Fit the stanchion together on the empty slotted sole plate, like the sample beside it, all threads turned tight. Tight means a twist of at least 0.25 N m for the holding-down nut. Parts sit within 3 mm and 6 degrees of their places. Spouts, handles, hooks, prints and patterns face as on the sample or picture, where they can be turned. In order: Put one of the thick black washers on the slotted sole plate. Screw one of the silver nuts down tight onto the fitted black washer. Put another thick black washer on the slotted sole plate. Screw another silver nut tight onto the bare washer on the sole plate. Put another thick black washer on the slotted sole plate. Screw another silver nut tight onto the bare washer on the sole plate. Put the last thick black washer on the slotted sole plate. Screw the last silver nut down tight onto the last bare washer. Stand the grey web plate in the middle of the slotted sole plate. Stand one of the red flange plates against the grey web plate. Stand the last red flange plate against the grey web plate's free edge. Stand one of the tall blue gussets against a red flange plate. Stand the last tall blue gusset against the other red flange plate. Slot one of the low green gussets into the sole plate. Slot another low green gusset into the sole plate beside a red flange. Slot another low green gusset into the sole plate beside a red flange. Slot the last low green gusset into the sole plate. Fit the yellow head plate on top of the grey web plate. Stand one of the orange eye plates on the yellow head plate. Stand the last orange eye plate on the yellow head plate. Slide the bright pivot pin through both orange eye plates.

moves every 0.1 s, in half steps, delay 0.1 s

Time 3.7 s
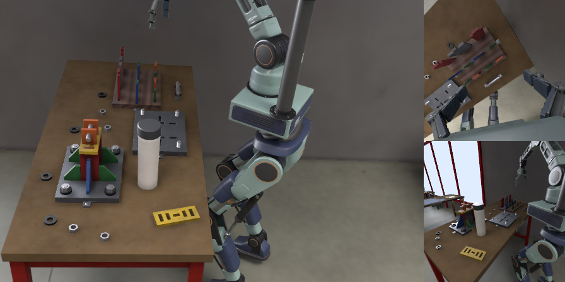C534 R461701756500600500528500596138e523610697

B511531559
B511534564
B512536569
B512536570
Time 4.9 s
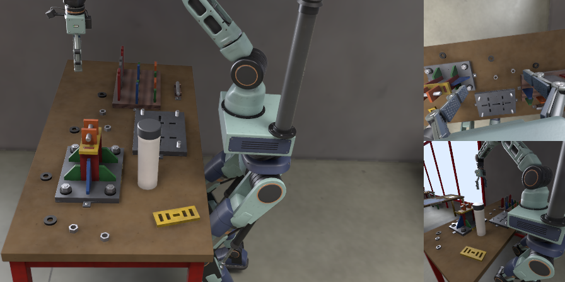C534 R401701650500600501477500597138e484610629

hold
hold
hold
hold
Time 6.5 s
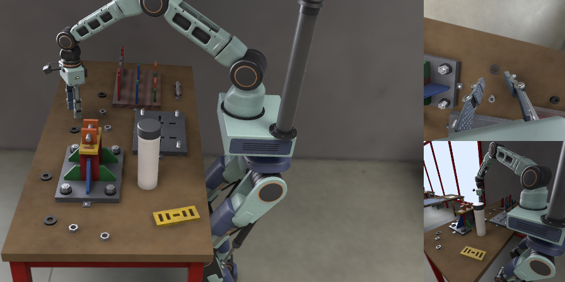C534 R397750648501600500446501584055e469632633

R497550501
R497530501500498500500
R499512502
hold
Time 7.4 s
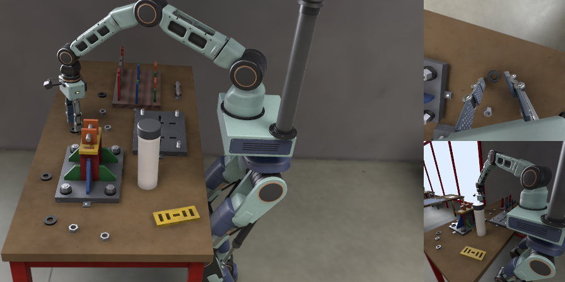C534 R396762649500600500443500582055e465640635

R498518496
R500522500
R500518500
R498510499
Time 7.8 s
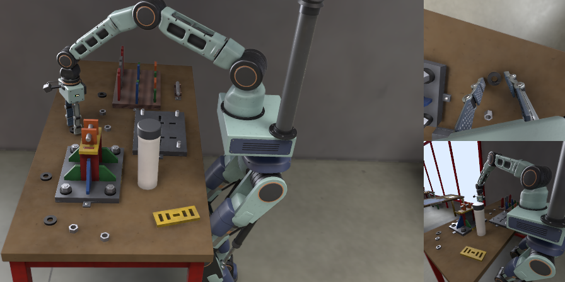C534 R396766648500600500443500582055e464643635

hold
hold
R500504500502502501473
hold
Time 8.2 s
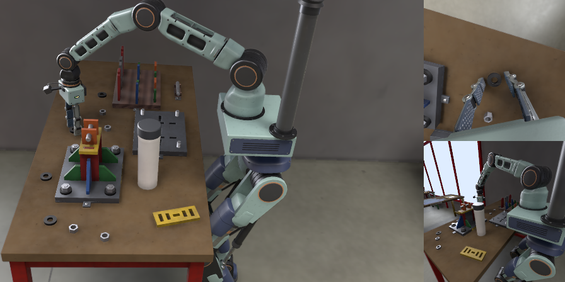C534 R395767648500600500443500582054e464644635

hold
R498504503
hold
hold
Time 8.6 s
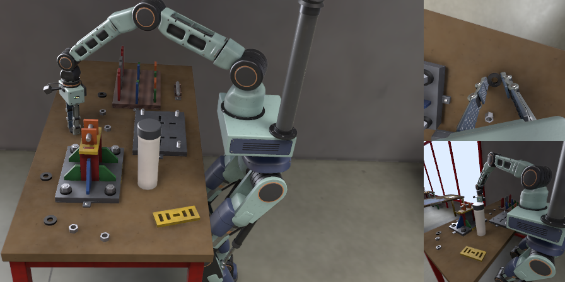C534 R396767648500600500443500582037e464643634

hold
hold
R508492505
R521480511500502500500
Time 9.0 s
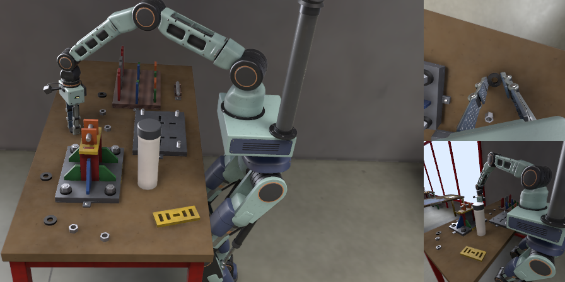C534 R396767648500600500443500582036e464643634

R551470521500504500500
R579472529500506500500
R594476534498506499500
R598478536498506499500
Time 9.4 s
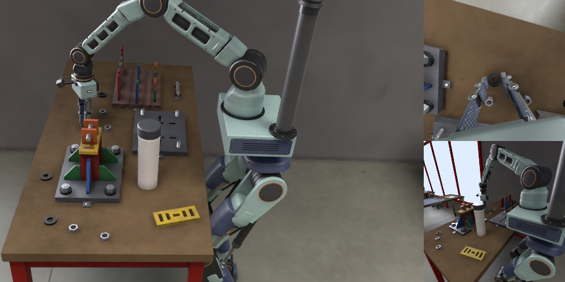C534 R408761653499600500446499584036e469632637

R599480537499506497500
R602480537
R601480536499506497500
R599482537501508498500
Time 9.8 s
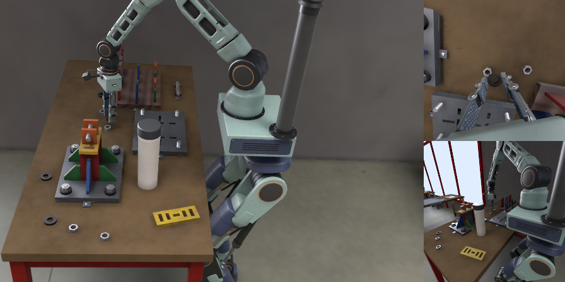C534 R430757661499600500449500586036e480619642

R599484537501508498500
R602486537499508497500
R602488537498510499500
R601490536498514499500
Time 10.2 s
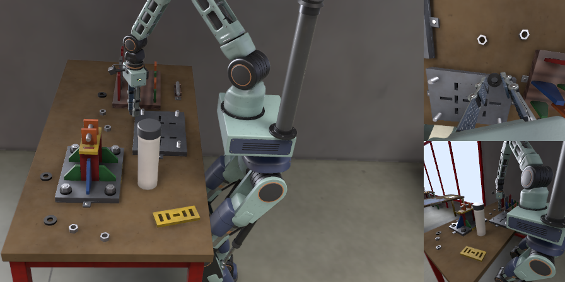C534 R452753669500600500455500589036e492610646

R602494537501516498500
R599496537501516498500
R599498537499520497500
R599500537499522497500
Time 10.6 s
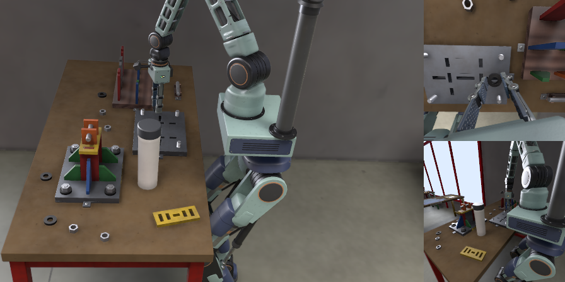C534 R474752677500600500466500594036e503604651

R588502533500522500500
R574504526500520500500
R546508517501514498500
R523512508499508497500
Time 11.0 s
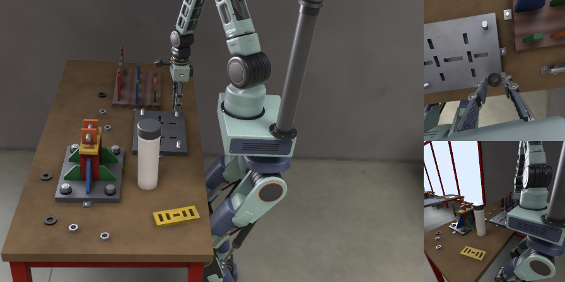C534 R491753683499600500481500598036e513602656

hold
hold
R500500500
hold
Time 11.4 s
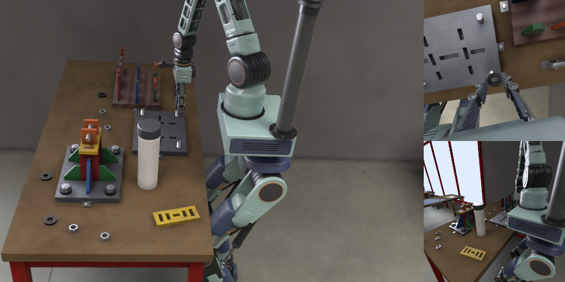C534 R493754684500600500483500599036e513602658

hold
R498500499502500501500
hold
hold
R491500492
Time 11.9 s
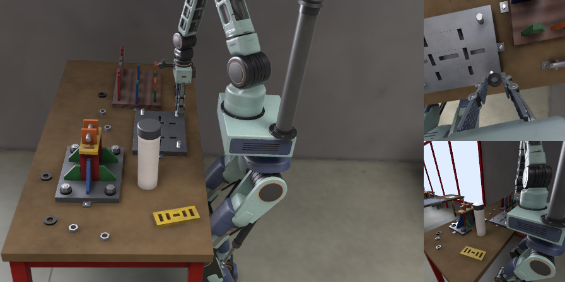C534 R493754684500600501483499599036e513602658

R481500485499500502500
R484504488
R496510495
R500518500
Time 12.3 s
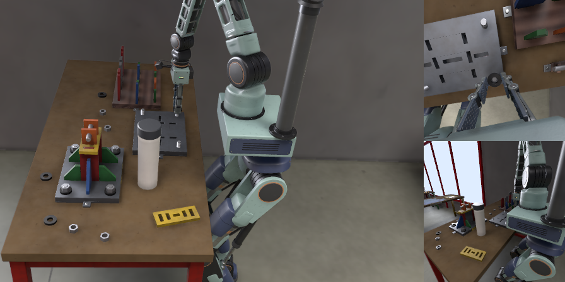C534 R490755682499600500483500599036e511603657

R500524500
R500528500
R500526500
R500516500
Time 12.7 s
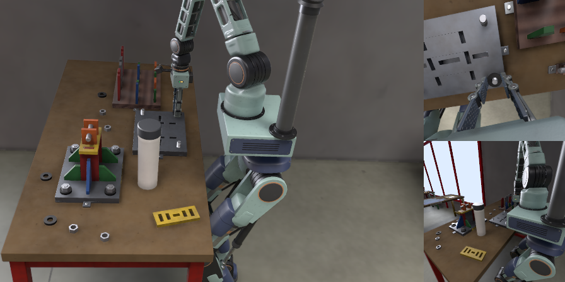C534 R490760682499600500483500599036e509606660

hold
hold
R500506500500500500515
hold
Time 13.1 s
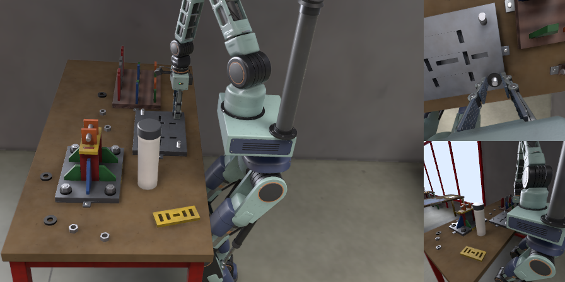C534 R490761682499600500483500599036e508607661

hold
R499504497
R499492497502500501497
R501472498
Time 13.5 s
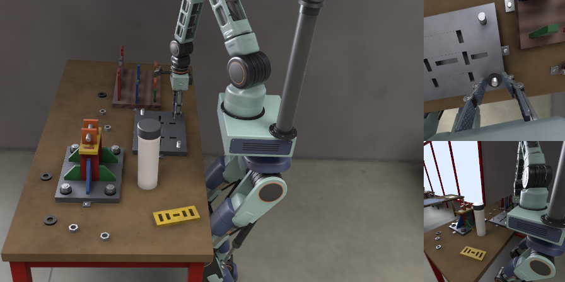C534 R490761682500600500484500599050e508607661

R494456494500498500493
R482448484500492500500
R465448466500484500500
R450448444500474500500
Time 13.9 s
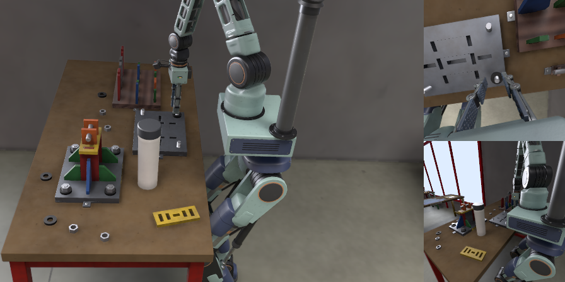C534 R488752679499600501479499598042e511602655

R443450430498464499500
R440452424498460499500
R443452418500458500500
R448454414500458500500
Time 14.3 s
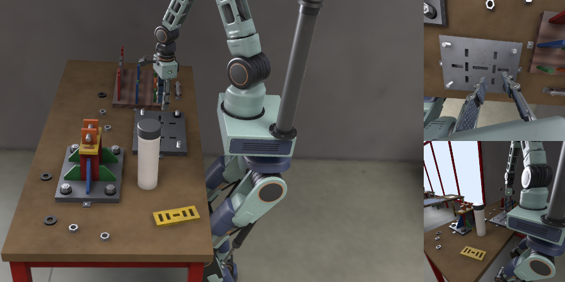C534 R475741664499600500454499589042e513595642

R452456415500456500500
R453456413498454499500
R459454412498452499500
R461454409497450501500
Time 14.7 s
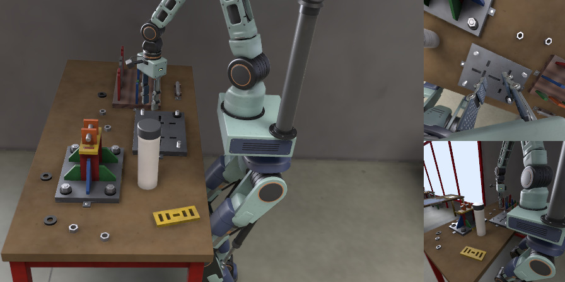C534 R465731645500600501427500569042e515591631

R467454407497452501500
R467454407500452500500
R469454404500452500500
R473456405498452499500
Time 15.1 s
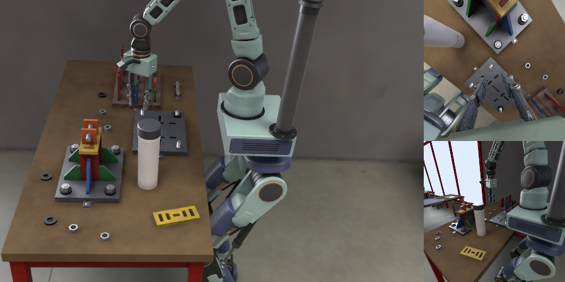C534 R458720625500600501407499537042e520588623

R477456407498454499500
R478456405497454501500
R480456402497454501500
R481458400500454500500
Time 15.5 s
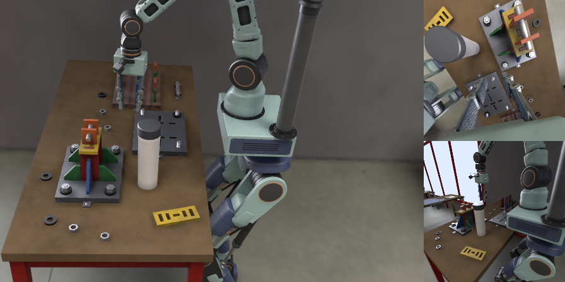C534 R453711604500600500400500502042e521587618

R482464398500454500500
R485472398498454499500
R486482396498456499500
R488496393500454500500
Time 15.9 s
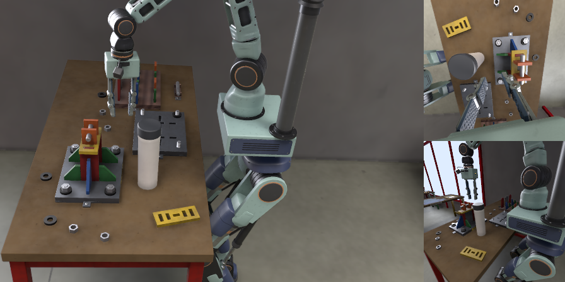C534 R450703582500600500405500468042e519588615

R489516395500456500500
R490536401497460501500
R493554407497466501500
R494566413499470502500
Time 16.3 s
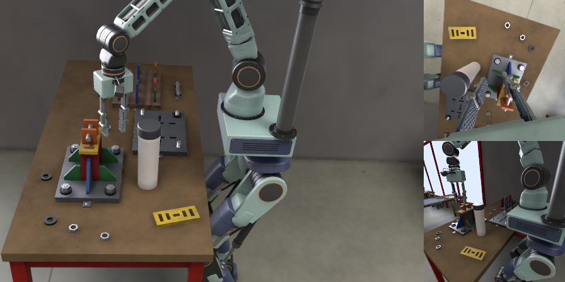C534 R447708560500600500420501440042e506593611

R494572416499474502500
R496576421499476502500
R496578424497478501500
R498576425497478501500
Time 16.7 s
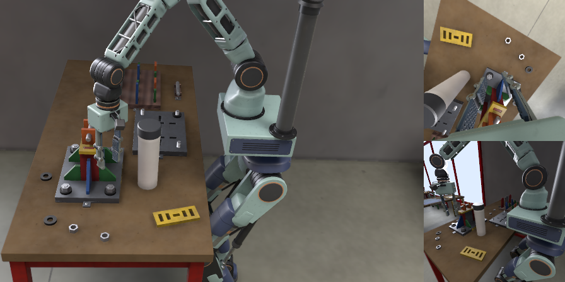C534 R447724542500600501433501425042e492603601

R498576425499480502500
R499576423499480502500
R499576423499482502500
R498576425499484502500
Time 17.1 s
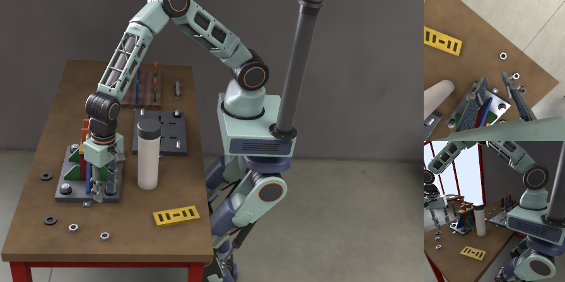C534 R447741526501600501446501416042e481616589

R500572429499486502500
R500564441499490502500
R501550458
R498534477497498501500
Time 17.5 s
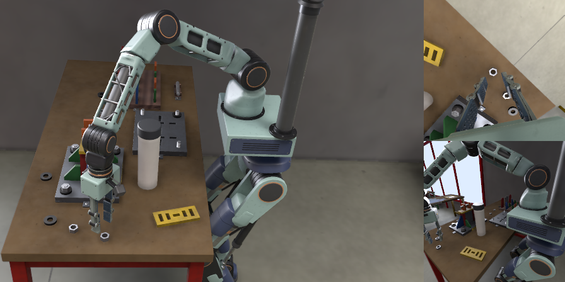C534 R447756512500600501454501411042e476631576

R498518492
hold
hold
hold
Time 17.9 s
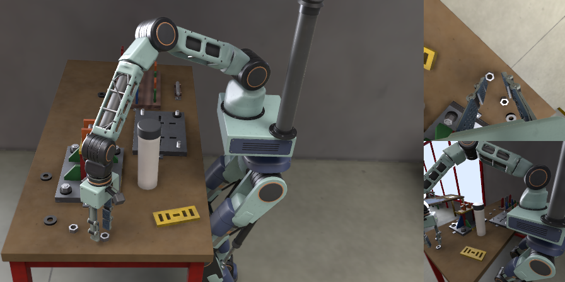C534 R447759510500600500454500411042e475635573

R500500500
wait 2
R508510510500514500500
R515520517500524500500
R513530513500518500500
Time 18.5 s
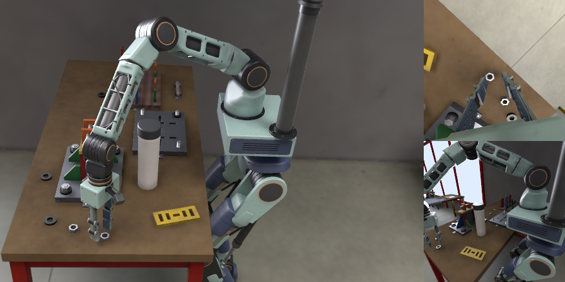C534 R447760511500600500451500413042e475635573

R504534505
R499528502
R499514502
hold
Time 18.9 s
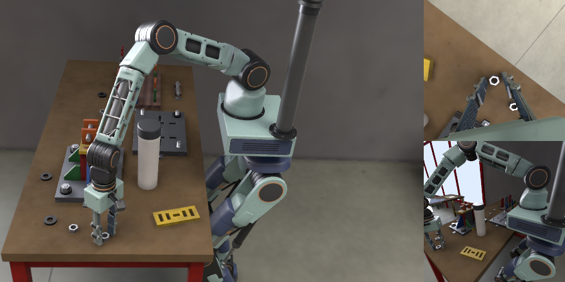C534 R449766512500600500444500417042e475637572

R500502500500500500472
hold
hold
hold
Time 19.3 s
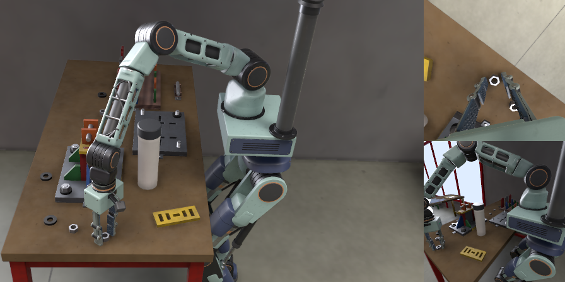C534 R449767513500600500444500417035e475637572

R500500500
hold
hold
hold
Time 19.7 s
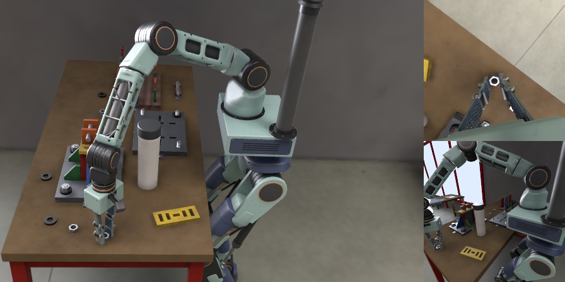C534 R449767513500600500444500417023e475637572

hold
hold
R498484506500502500500
R494464517500504500500
R487446542500508500500
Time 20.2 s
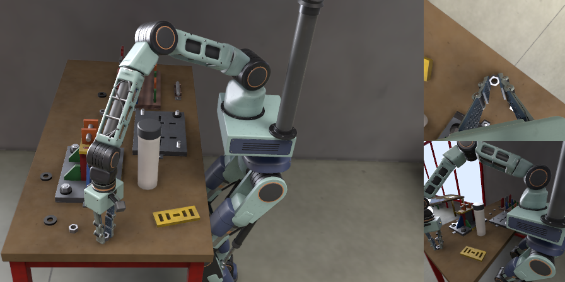C534 R449766513500600500443500417023e475636572

R483436563500510500500
R481430578500508500500
R485430583501506498500
R488432585501506498500
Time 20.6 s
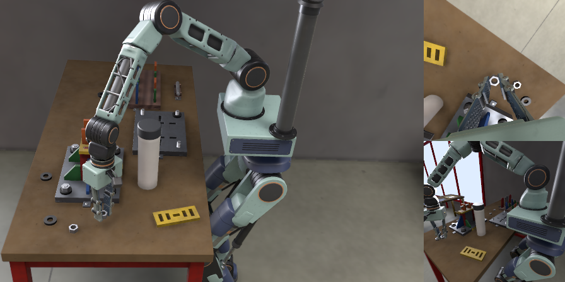C534 R445752525499600499439499421023e477624583

R492432583503504499500
R497430583503504499500
R499432583
R503432585
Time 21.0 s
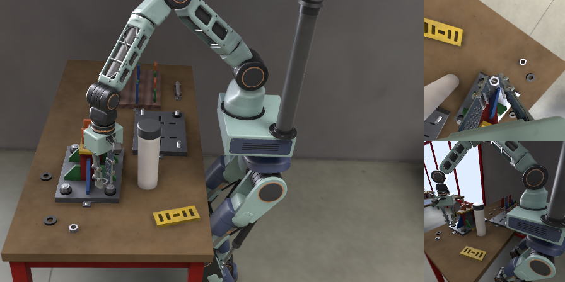C534 R443737543499600500436499423023e484610598

R504430586
R508430584501498498500
R511434583
R511442576
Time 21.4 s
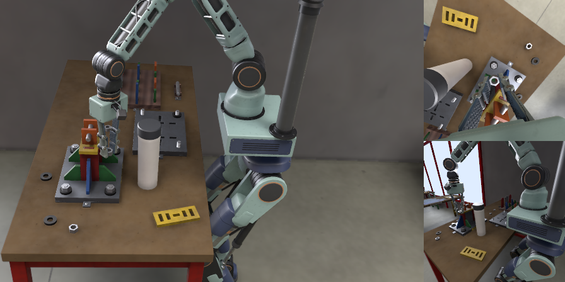C534 R444722562499600500436499423023e495599611

R511452569
R512474562
R512498562
R515518576
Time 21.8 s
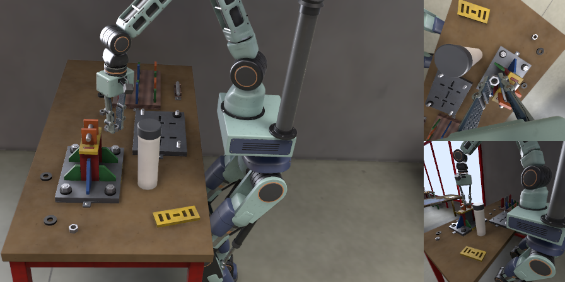C534 R447712577500600500436500423023e507592618

R521530589501502498500
R527534598
R531534600502504501500
R533534597502506501500
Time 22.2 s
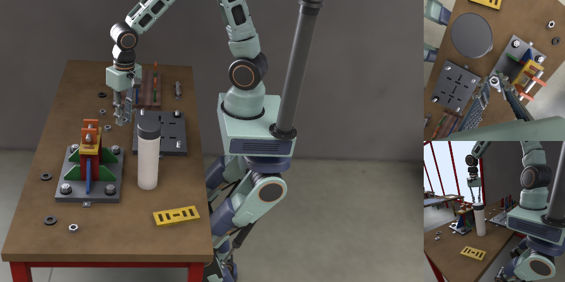C534 R451718595500600500435500424023e512590623

R535536598501506498500
R536536599501508498500
R537534597503510499500
R540534594502510501500
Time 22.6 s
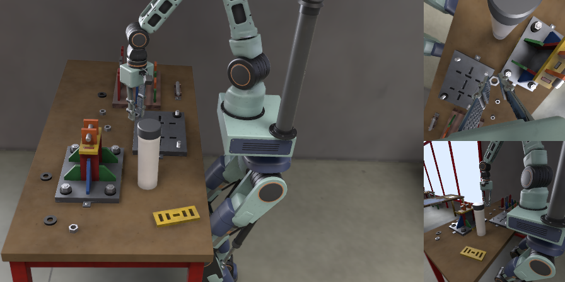C534 R459726617500600500432500427023e516590628

R541536595500510500500
R541534595501512498500
R544534595503514499500
R547534594503518499500
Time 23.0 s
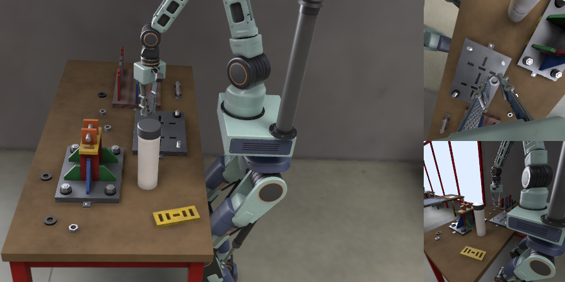C534 R467733637500600499426500433023e518591636

R547534594503520499500
R547534594502522501500
R548534592502522501500
R551534592501524498500
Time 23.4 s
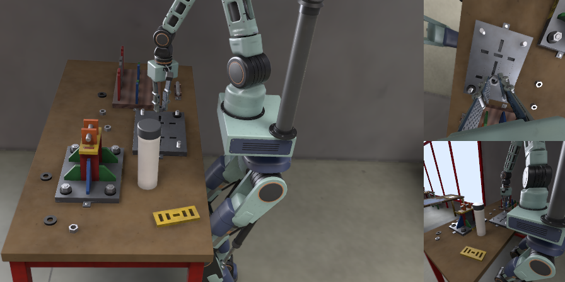C534 R477741658500600500417500444023e519594646

R548534588501524498500
R543534577503524499500
R536530563503522499500
R524524541503514499500
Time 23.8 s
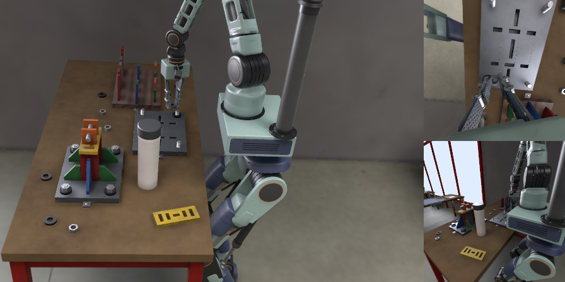C534 R487749676500600500408500460023e520599657

R511518519500506500500
R504510505
hold
R498500499
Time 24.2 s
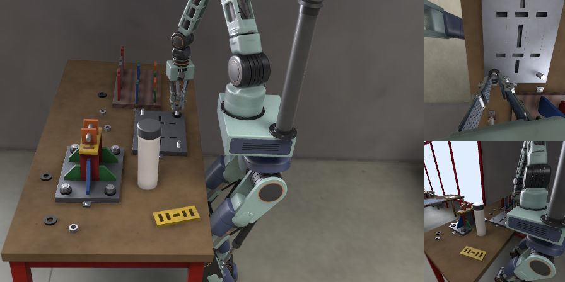C534 R491753682500600500406500466023e520602662

hold
hold
hold
R500504500
R501510498
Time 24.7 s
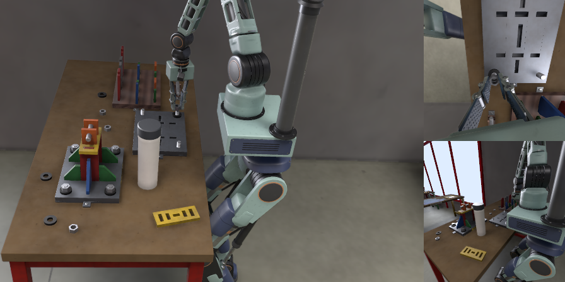C534 R491753682500600500406500466023e520602662

R501512498
R503512499
R502514501
R500516500
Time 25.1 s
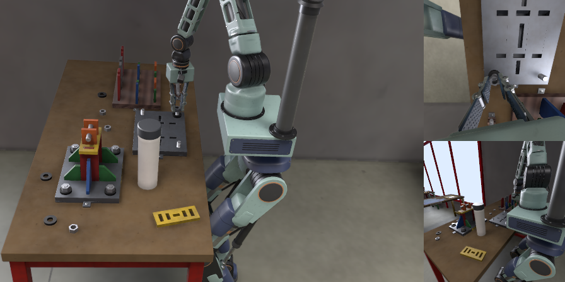C534 R491755681500600500406500466023e519604663

R498510499
R497504501499500502500
hold
hold
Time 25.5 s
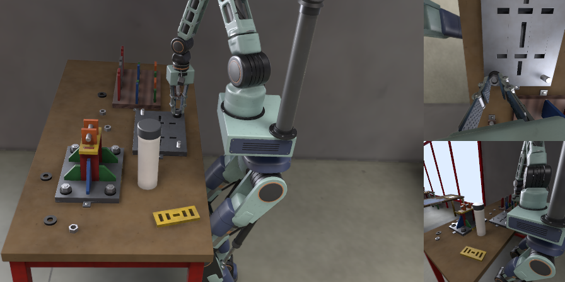C534 R491757682500600500406500466023e517605665

hold
R497504501
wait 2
R498504499500546500500
R498504499500592500500
R498504499500610500500
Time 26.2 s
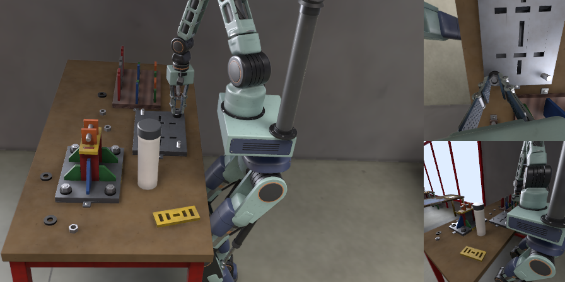C534 R491757682500600500402500479023e516605664

R498504499499612502500
R498504499499610502500
R498504499500612500500
R498504499499612502500
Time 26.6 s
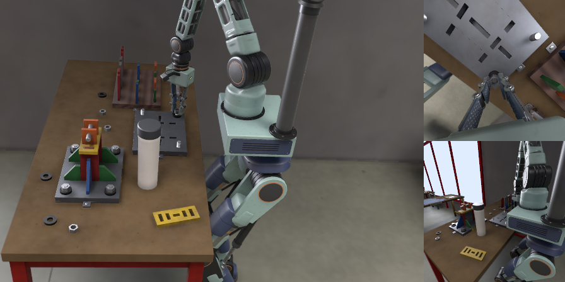C534 R491757682501600500417501556023e511605660

R498504499499612502500
R499502497500610500500
R499502497500612500500
R499502497499612502500e471504479
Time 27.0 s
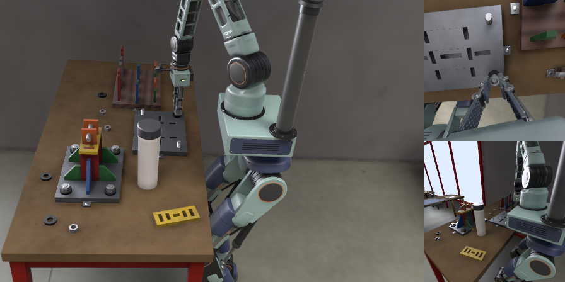C534 R491758682501600499485501599023e506605656

R499502497500612500500
R498502496500612500500
R498502496500610500500
R499502494500610500500
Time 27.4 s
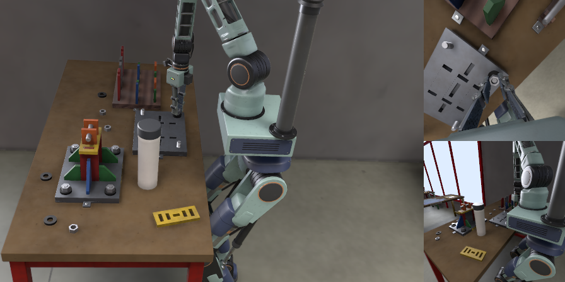C534 R491758682501600499563500578023e499606651

R499502494500612500500
R499502494500610500500
R497502493500610500500
R497502493500610500500
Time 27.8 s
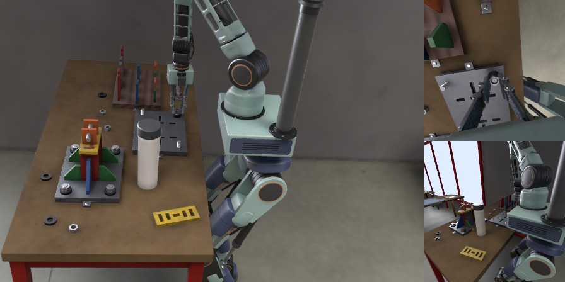C534 R491758682500600499600500507023e493608645

R497502493500610500500
R497502493500610500500
R495502492500610500500
R494502494498610499500
